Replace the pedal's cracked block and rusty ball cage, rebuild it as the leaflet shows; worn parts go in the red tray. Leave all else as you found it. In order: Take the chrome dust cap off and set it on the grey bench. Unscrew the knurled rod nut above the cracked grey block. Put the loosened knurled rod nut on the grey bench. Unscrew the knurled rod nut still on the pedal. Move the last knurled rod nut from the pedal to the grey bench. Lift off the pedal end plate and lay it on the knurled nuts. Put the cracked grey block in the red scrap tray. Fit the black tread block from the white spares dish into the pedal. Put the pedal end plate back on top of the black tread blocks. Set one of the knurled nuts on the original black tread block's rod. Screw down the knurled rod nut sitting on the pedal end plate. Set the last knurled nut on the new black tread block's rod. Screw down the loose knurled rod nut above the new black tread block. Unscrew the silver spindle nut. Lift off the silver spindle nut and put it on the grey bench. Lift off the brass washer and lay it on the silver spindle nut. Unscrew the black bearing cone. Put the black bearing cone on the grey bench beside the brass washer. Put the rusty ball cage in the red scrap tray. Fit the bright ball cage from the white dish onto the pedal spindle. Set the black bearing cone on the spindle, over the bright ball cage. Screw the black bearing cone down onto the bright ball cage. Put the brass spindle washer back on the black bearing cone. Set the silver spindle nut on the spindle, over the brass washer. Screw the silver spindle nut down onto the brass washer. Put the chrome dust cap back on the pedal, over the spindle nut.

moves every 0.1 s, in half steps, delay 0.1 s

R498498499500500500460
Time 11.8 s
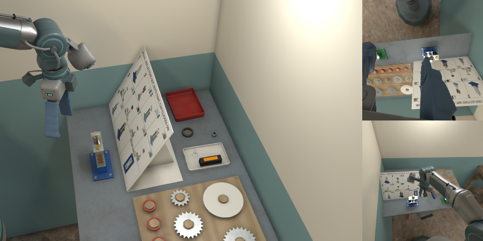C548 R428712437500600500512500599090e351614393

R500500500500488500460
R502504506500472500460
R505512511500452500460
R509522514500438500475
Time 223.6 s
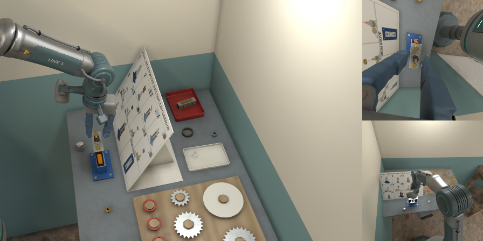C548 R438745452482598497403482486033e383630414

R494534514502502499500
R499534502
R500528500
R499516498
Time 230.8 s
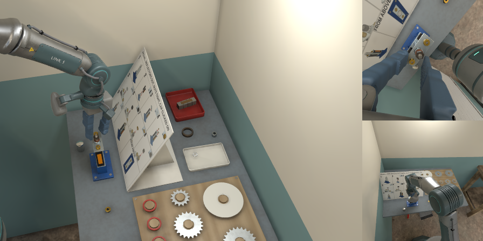C548 R437754453486598489421483441033e384632418

hold
hold
R498498499
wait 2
R498498501500516500500
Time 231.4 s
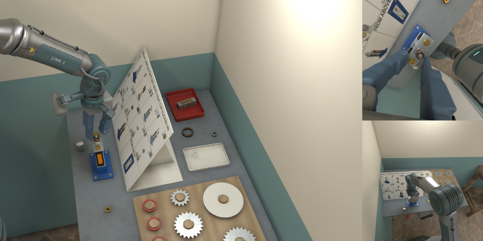C548 R437754454486598489421483441033e384632418

R501498504500532500500
R504498505500546500500
R504498505500552500500
R501498504502556499500
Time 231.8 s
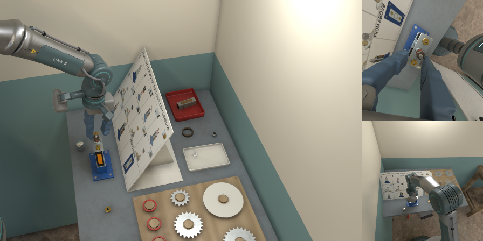C548 R438754455484598493409482461033e386633417

R502498506502556499500
R502496506500552500500
R504498505500548500500
R503498503502540499500
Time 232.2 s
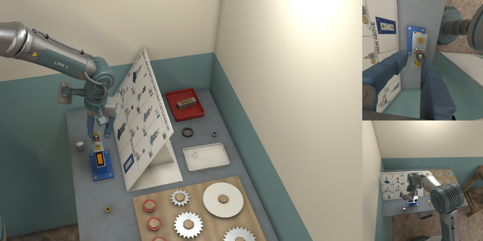C548 R439754456483598499402482494033e386633416

R502498501502532499500
R508496500
R512498490500500500500
R505498455500490500500
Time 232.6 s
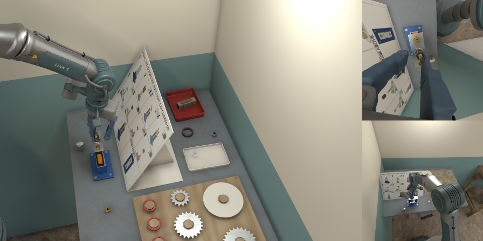C548 R440754457483598503403482516033e387633415

R497498423499488498500
R494498426499488498500
R492498467499488498500
R495498525495488497500
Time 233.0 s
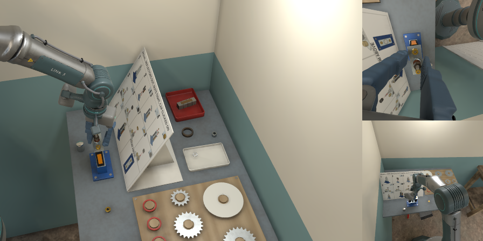C548 R439754447482598504402481509033e386631410

R498498568495488497500
R508498558498490499500
R513498515500490500500
R511496455500490500500
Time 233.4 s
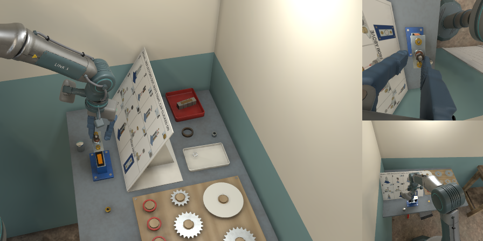C548 R440754456482598500402482503033e387633416

R509496420501490498500
R506496431501490498500
R495498476501490498500
R486498536498490499500
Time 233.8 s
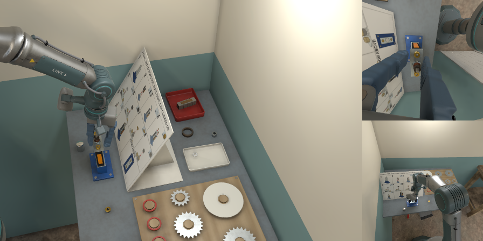C548 R440754446482598500402483496033e387631412

R485496567498490499500
R491496553
hold
hold
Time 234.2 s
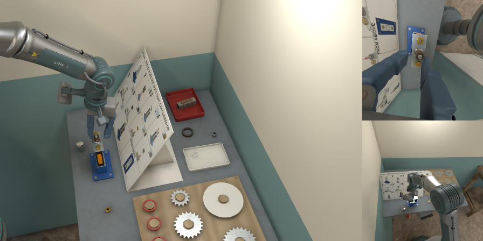C548 R439754456483598497402483490033e386633417

hold
hold
hold
R498498492500502506500
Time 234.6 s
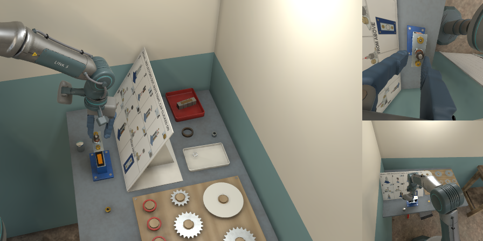C548 R439754456483598498402483490033e386633416

R497496484500504513492
R500496479499506517500
R498496480501504516487
R498496488501502510500
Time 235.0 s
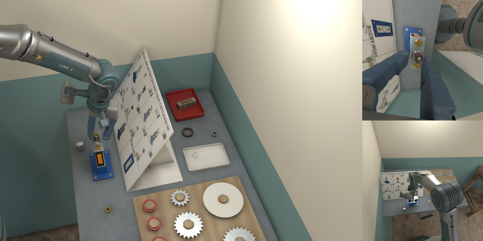C548 R439754454476597498403475493025e389634416

R500498494499502504500
R501498498
hold
R499496498
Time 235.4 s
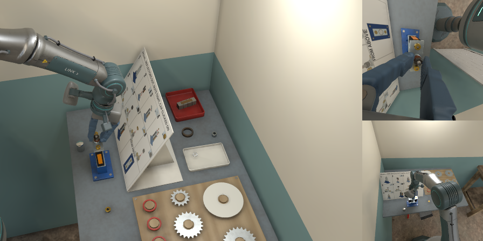C548 R439754452471596498405470494020e391636416

R499496498500500500492
hold
R498498499
hold
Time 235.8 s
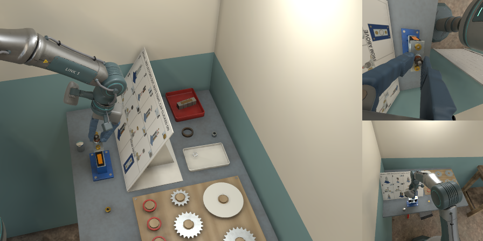C548 R439754452470595498405470494015e392636416

hold
R498498499502500499497
hold
hold
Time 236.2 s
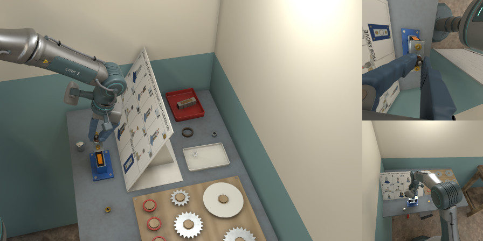C548 R439754452471596499405470494014e392636415

R497498497500486500500
R499498496500472500500
R499496496499466498500
R498496494499468498500
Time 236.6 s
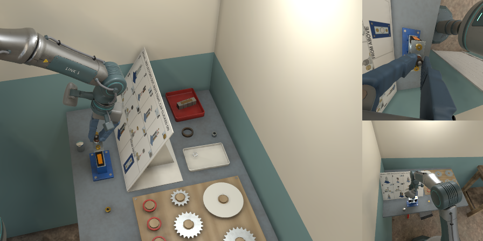C548 R439754452471596495406470482014e391636417

R499496496500474500500
R497496497500484500500
R498494499
R498490499
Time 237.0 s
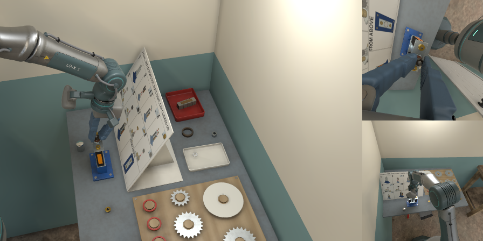C548 R439753451472596491410471468014e391637418

R498488499500500500500
R498486499
R498482499
R498478499
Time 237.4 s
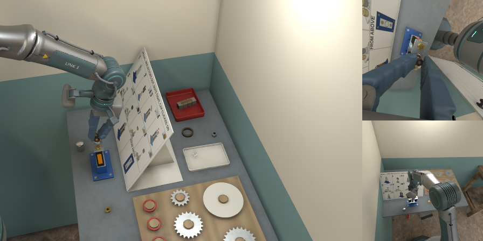C548 R439752451472596490410471468014e390636417

R498480499
R500484494
R504488474
R511492448500502500500
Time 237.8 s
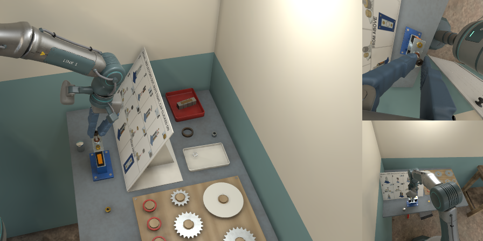C548 R440748451473596490410471468014e389634416

R517510426500506500500
R520530414500506500500
R520550414500504500500
R518560423500504500500
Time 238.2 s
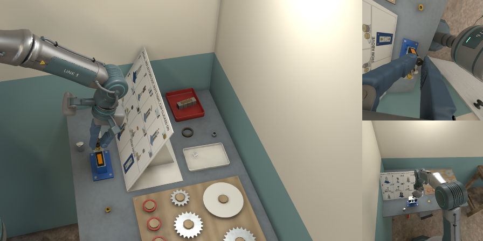C548 R443751438472596491409471470014e391634411

R515570433
R513578441498504499500
R509584453
R506586465499502498500
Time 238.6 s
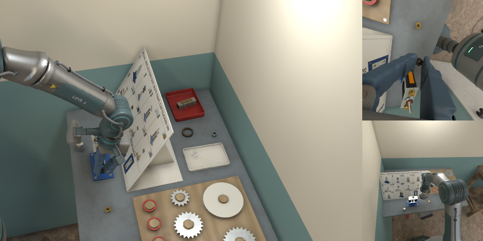C548 R447765424471595492408470473014e400639406

R503578476
R501568483
R500554492
R499542496
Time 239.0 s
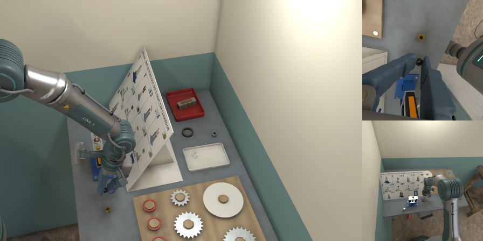C548 R449783419471596492408470474014e410649406

R498530499
R498522499
R498512499
R499506498500500500504
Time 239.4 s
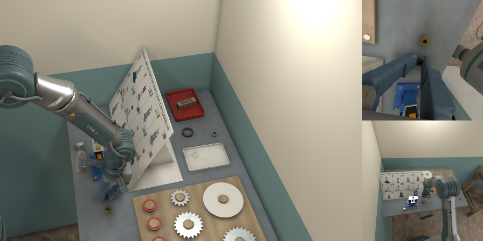C548 R449790419472596492408471474014e412653407

hold
hold
hold
hold
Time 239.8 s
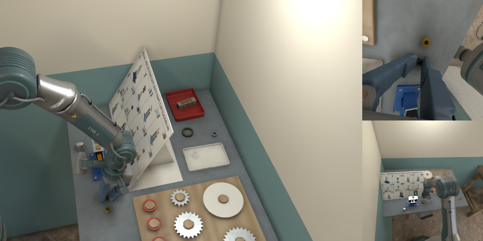C548 R449791419472596492408470474014e413653407

hold
R498496499
R498488499
R496478499
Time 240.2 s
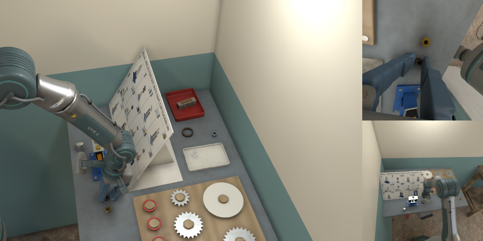C548 R449790419472596492408470474019e412653407

R496480499
hold
hold
hold
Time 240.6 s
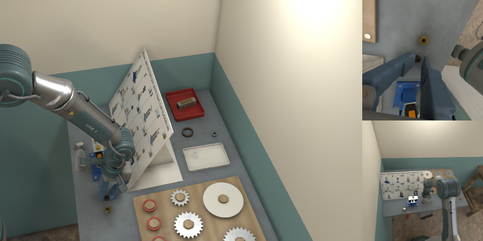C548 R448788419472596492408471474019e411651407

hold
R498466499500500500504
R497434503
R493408512501500498500
